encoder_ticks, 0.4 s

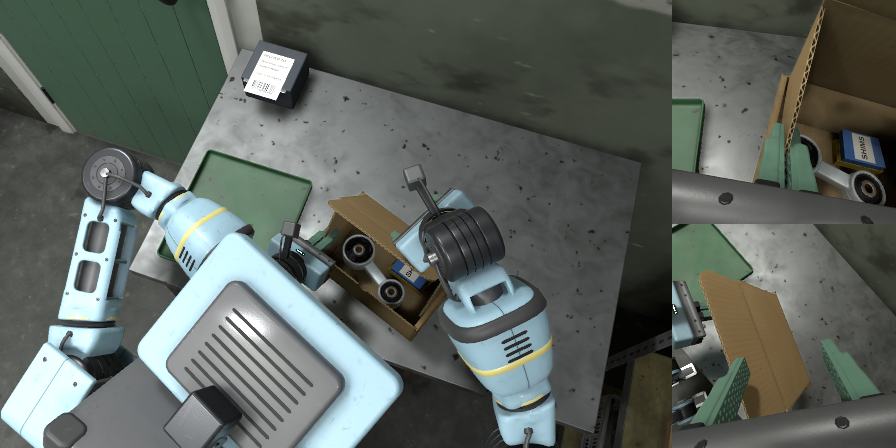R joints 154 24 -71 75 -75 93 -19, 563 -67 342, 34 40 -85, 93 -24 26, 70. L joints 143 30 -96 130 -135 91 101, 536 79 129, 86 -4 -50, -4 -100 2, 2. Torso joints 288. Base. Camera 209 -174 1161, 31 23 -92, 57 -82 -1
3796,2316,1239,2903,1194,3110,1836,70,3680,2393,951,3532,513,3078,3197,2,288,0,0,2048

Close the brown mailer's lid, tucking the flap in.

3750,2248,1231,2858,1220,3127,1760,70,3680,2391,951,3528,519,3079,3196,4,288,0,0,2048
